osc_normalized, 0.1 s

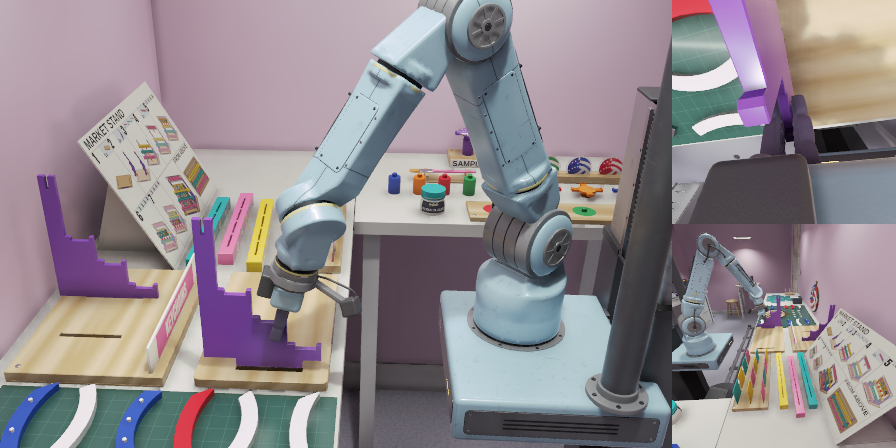R 448 204 909, 27 1 -96, 1 -100 0, 8. Base. Camera 308 1057 1498, 6 -90 -44, -100 -6 0

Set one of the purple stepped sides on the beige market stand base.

[0.002, 0.002, -0.014, 0.000, 0.000, 0.000, 1.00, 0.000, 0.000, 0.000]
